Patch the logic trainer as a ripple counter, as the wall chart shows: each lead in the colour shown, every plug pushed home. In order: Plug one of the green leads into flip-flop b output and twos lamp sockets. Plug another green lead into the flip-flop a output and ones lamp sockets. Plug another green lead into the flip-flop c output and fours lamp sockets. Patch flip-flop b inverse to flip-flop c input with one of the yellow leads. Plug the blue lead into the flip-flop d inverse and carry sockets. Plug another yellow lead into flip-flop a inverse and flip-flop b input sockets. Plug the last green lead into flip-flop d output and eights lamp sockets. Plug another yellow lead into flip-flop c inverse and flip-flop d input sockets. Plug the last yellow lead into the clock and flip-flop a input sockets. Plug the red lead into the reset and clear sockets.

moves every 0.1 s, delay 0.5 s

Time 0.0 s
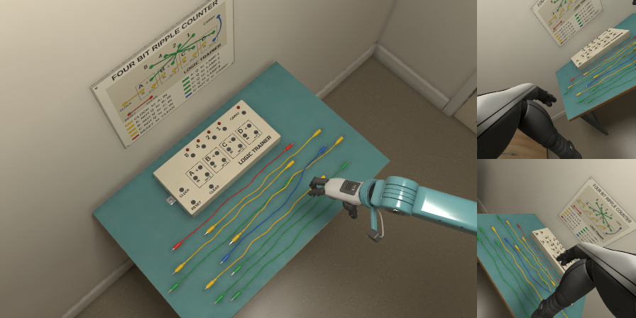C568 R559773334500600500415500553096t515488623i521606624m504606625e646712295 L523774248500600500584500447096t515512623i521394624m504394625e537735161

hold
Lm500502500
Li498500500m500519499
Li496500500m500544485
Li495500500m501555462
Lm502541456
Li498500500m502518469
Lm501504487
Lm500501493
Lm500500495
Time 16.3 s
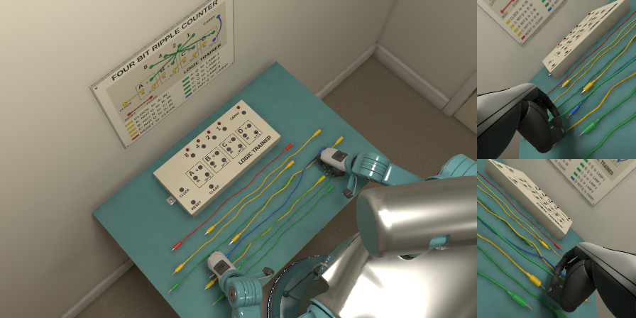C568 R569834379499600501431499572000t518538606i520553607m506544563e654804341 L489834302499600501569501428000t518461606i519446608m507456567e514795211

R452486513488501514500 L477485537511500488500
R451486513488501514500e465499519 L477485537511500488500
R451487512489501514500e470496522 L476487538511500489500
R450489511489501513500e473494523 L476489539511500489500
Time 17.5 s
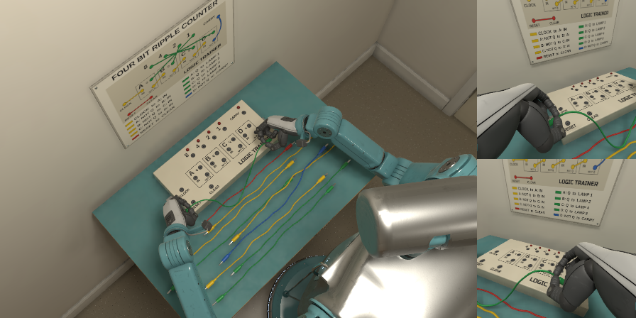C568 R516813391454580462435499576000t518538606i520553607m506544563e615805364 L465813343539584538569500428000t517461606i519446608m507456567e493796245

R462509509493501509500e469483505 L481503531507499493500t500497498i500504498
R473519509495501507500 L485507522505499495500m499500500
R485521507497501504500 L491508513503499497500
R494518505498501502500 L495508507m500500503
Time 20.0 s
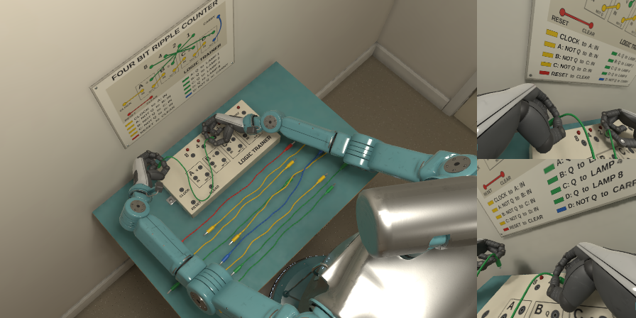C568 R475825398432549445437500578000t518538606i520553607m506544563e586788374 L446813377559558557570500428000t517461606i519446608m506456567e485781282

R506502507
R504505504501500497500t500505498i500495497m500500502
R503507503504500493500
R503509502506499490500t500507497i501494496
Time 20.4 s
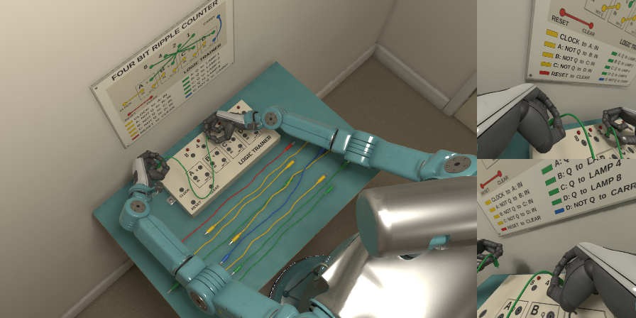C568 R476824400434551445437502577000t518538606i520553608m506544563e587787376 L446813377559557557570500428000t517461606i519446608m506456567e485781282

R503508501505499493500i501493496m500500499
R502506501502500497500
R502506500
hold
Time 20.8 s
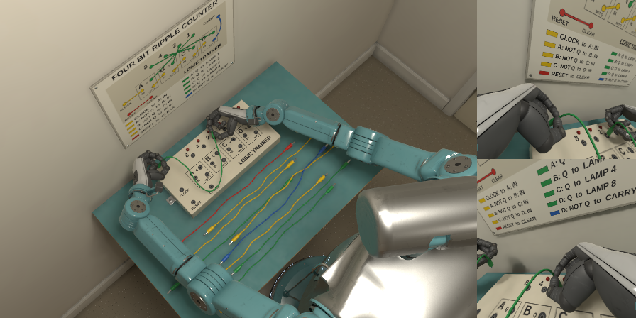C568 R479824403438557446437504577000t518538606i519554608m506544564e588786379 L446812377559557557570500428000t517461606i519446608m506456567e485781282

hold
hold
Rm500501499
R501504499t500506497i501494496m500501500
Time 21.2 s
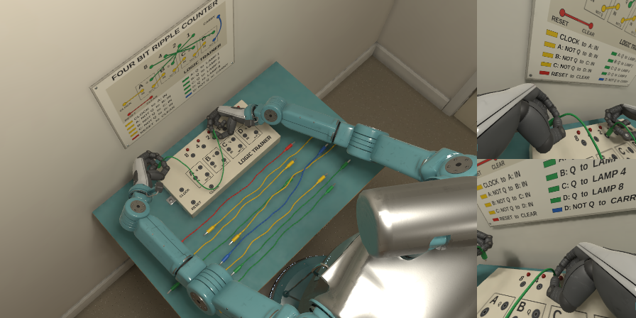C568 R479825404442564449437504578000t518538606i519554608m506544564e588785380 L446812376559557557570500428000t517461606i519446608m506456567e485781282

R501501500t500502499i500500498m500499503
R500498499503499497500t500497500i500505499m500498509
R500497499508499492500t500495501i499507500m500500507
R499496498511499488500t500494501i499507500m500500504
R499497499513500486500t500497500i499503500m500500502
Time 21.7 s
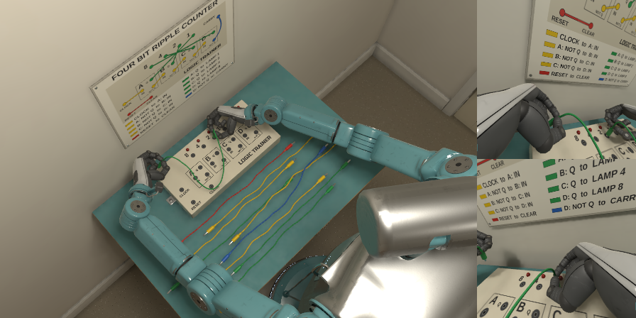C568 R479825404442564449437504578000t518538606i519554608m506545563e588785380 L446813377559557557570500428000t517461606i519446608m506456567e485781282

R499497500513500486500m500500502
R500499500513500486500m500500502
R499499499512499486500t500505500i501495500m500500502
R499500499512499486500
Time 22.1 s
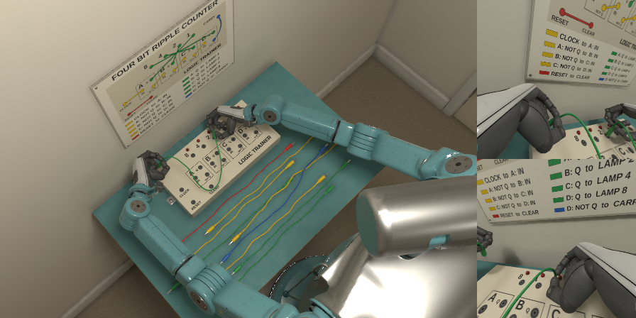C568 R479825404446570452437504577000t518536606i518558608m506543570e588784381 L446813377559558557570500428000t517461606i519446608m506456567e485781282

R499500499513500486500i501495500
R499500499513500486500i500495500
R499500499510500489500i500495500
Rt500499500i500495500
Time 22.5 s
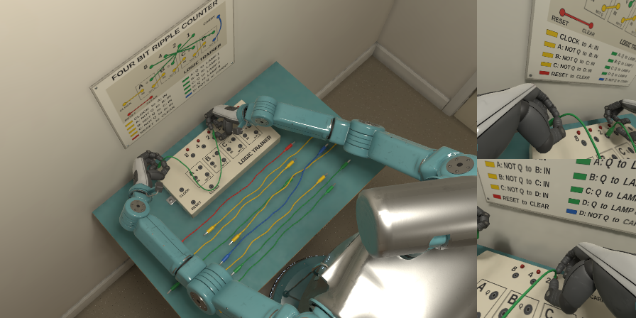C568 R480825405463587468437502578005t518533606i518562608m506544573e584780381 L446813377559558557570500428000t517461606i519446608m506456567e485781282

R501504500t500501498i500497498
R502510499t501506497i502494496m500500497
R502515498t501509495i502492495e500501499
R502517498m500500497e500502498
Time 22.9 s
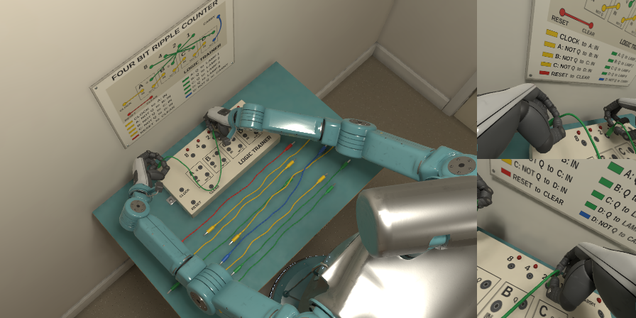C568 R480825405482597485437500577000t518537606i519556608m506543574e577775379 L446813377559558557570500428000t517461606i519446608m506456567e485781282

R503520498m500500497e500505496
R504522497t501506499i499494499m500500497
R504522497t501503501i498496501m500500497
R504522497
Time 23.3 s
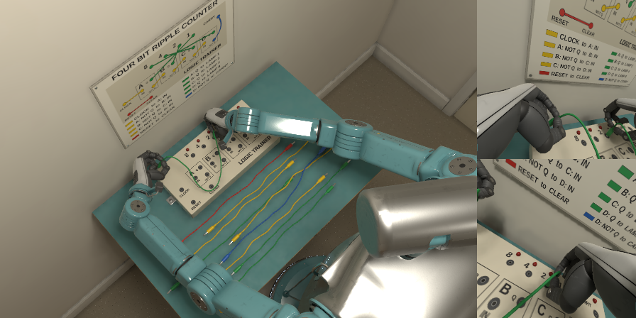C568 R480826405486598490437499578000t518537605i520553607m506543572e575774378 L446812377559558557570500428000t517461606i519446608m506456567e485781282

hold
Rt501504500i500495500
hold
R503513498
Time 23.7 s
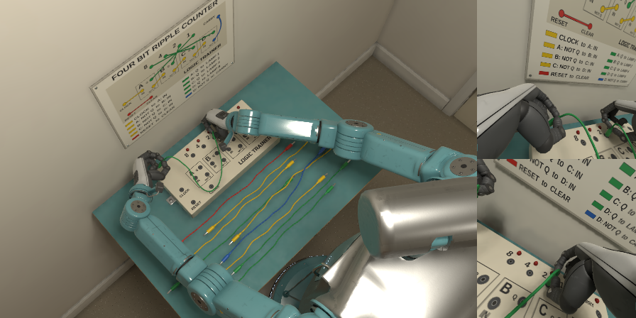C568 R481828405485598490437498577000t517537604i521554606m506543569e575775378 L446812376559558557570500428000t517461606i519446608m506456567e486781282

R501504499500500499500t502501501i500500501m500500502
R501499500501500500500t501497502i499505502m500500505
R500497500t501496502i499507502
R501490501500499501500i499507502m500501504 L506494502
R504478503499499501500i499503501m500500502 L516485506501500499500
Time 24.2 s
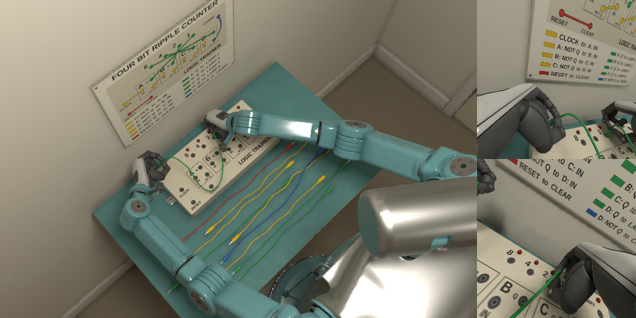C568 R480828405484598490437498577000t516537604i519554605m506543567e575775378 L446812376559558557570500428000t517461606i519446608m506456567e486781282

R513472510497497503500i500501500m500500502 L527481512
R523470519494494505500 L538482517501500499500
R532478526490491506500 L545488519502500498500e512514495
R538490531489489508500 L547494520502500498500e508511494
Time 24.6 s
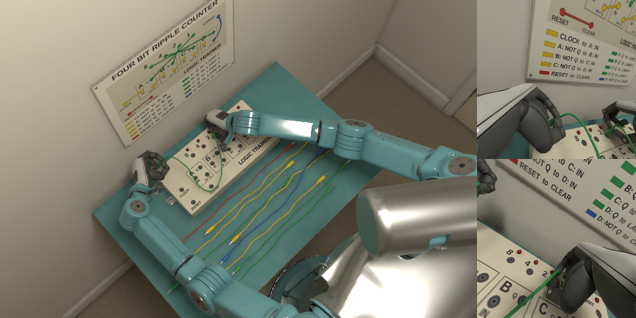C568 R481827405485598491437498577001t517535606i518558607m506543571e576775378 L446813377559557557570500428000t517461606i519446608m506456567e485781282

R541500533488488509500 L547499520502500498500e507508497
R542505534488488509500 L548500521502501497500e506505499
R541507534489489509500 L545504520502501497500e504503501
R537511530490490508500 L539510517502500498500e508505503
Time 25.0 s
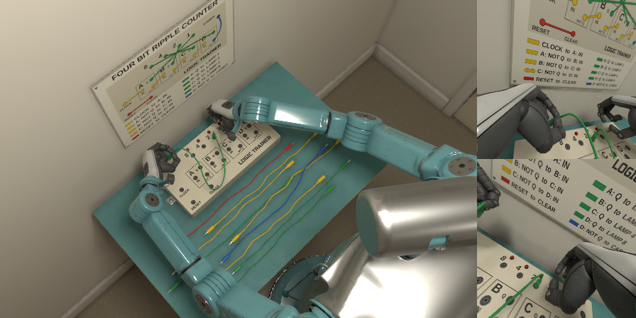C568 R486816409482597486433498574004t517533606i518561608m506543574e583775385 L456805381559556558570500428000t517461606i519446608m506456567e490786280

R529511523492492507500 L528518512
R520509516495495505500 L515527506
R511506509497497502500 L505528502
L500523500
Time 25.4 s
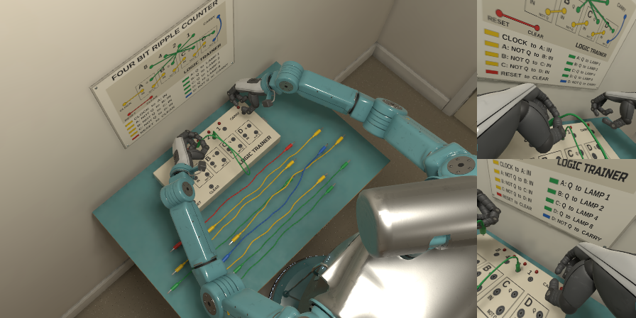C568 R502814423474590466421501562004t517533606i518561608m506543574e600776395 L477804391561553559570500428000t517461606i519446608m506456567e493790279

L500514500
L500506500
hold
hold
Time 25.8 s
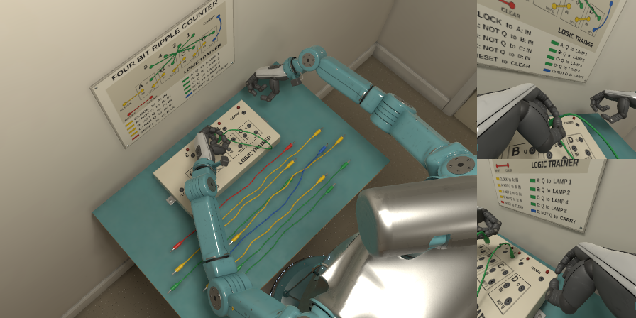C568 R515818433470583452415499552004t517533606i518561608m506543574e604775397 L489811397562551560569500428000t517461606i519446608m506456567e497792281

hold
hold
R501500500 L502509499
L504518499501500499500
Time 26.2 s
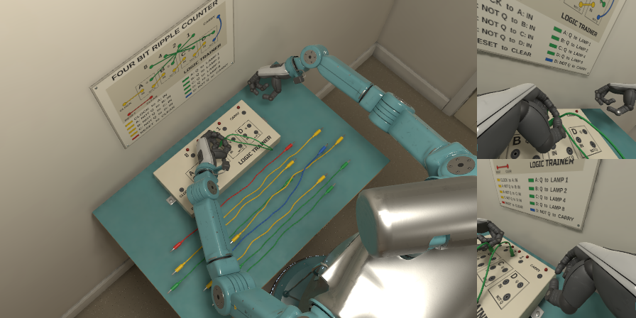C568 R516819434470582451414500551004t517533606i518561608m506543574e603774397 L490818397562551560569500428000t517461606i519446608m506456567e499793281

L503517499
L500511499
L499508499
L499507499
L500504499
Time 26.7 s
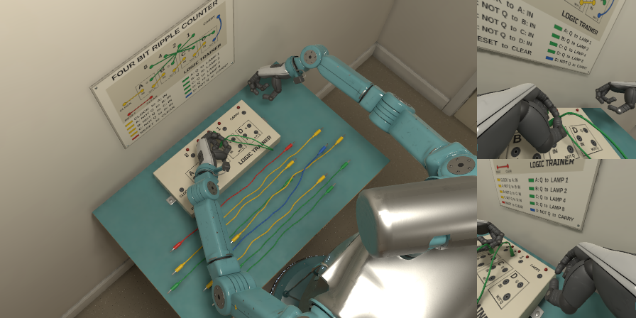C568 R516819434471582451414500551004t517533606i518561608m506543574e603774397 L490820396562550560569500428000t517461606i519446608m506456567e499793281

Lt501496498
L498500499m500500498
L495499498499500500500t501497499i501503498
L492497497498500500500
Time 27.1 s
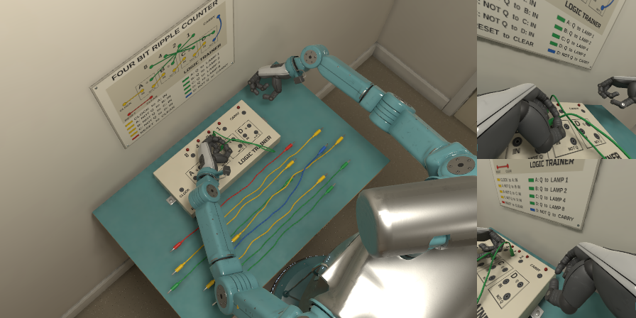C568 R516819434471582451414500551004t517533606i518561608m506543574e603774397 L490825396562550560569500428000t517461606i519446608m506456567e501794281

L490496495496500501500
L489497494495500501500i500504498
L489498494496500501500
L491502495497501501500t500495498m500499499
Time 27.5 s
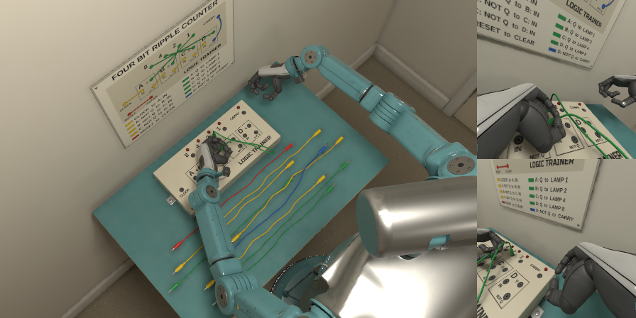C568 R516819434471582451414500551004t517533606i518561608m506543574e603774397 L490825396563550560569500428000t517461606i519446608m506456566e501794281

L494505496497501501500i501506497m500499498
L496507497494500504500t500494497i501506496
L497509497492500508500t501493497i502507496
L498506498494501506500
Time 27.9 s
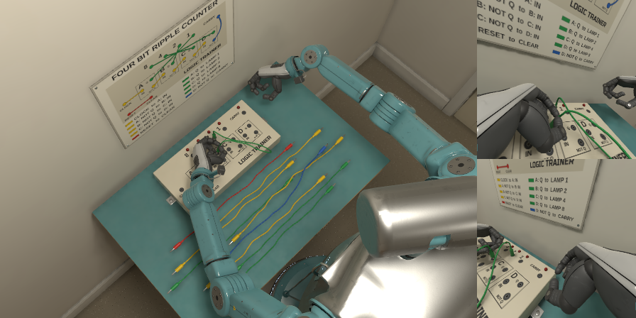C568 R516819434470582451414500551004t517533606i518561608m506543574e603774397 L486823394562553558570497428000t518462606i519446608m506456565e498793281

Li501507496
Lm500500499
L500505499
hold
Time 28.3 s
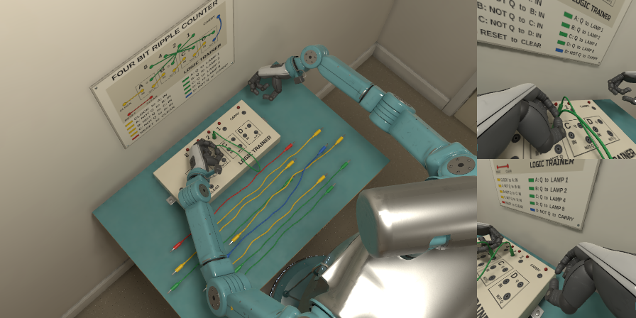C568 R516819434471582451414500551004t517533606i518561608m506543574e603774397 L483825392560559554569495428000t518462606i519445609m506455563e496792280

R501500497501500499500 L500505498
R508499487504502497500 L500502499t500497498i501503498m500501504
R515497476506503495500 L500500499t500502499i500497499m500500507
R520495467508504493500 L501498500496501505500t499505500i499493500m500501510
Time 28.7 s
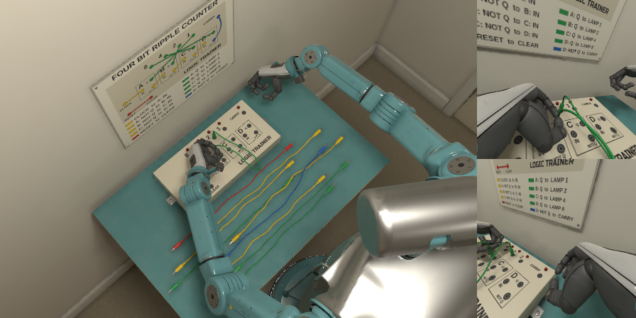C568 R516819434470582451414500551004t517533606i518561608m506543574e603774397 L483825392558563551569495428000t518462607i519446608m506455563e495791281

R523494461510505492500 L502496502492501511500t500506501i499493500
R525494456511505492500 L502496502490501514500t500504500m500500505
R526493454511505491500 L501497501489500514500
R526495454510506491500e525500496 L500498501488500514500
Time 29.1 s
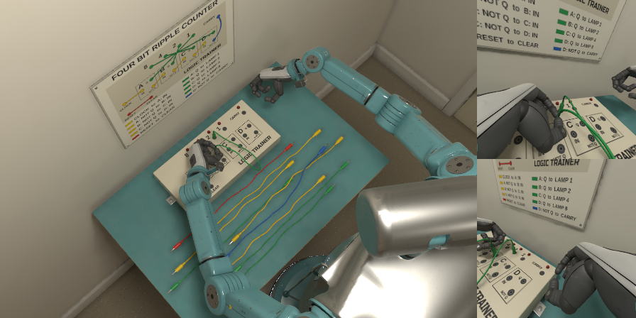C568 R519819430472585455415501553004t517533606i518561608m506543574e608777397 L483825392558564551569495428000t518462606i519446608m507456565e495791281

R525498454510506491500 L500499501488500515500t500499500i500502500
R526503454510505491500 L501500500488500515500t500496501i501505500
R526508456510505491500 L501501501488500515500
R523511460509504492500 L501500501488500515500t500496500i501505500
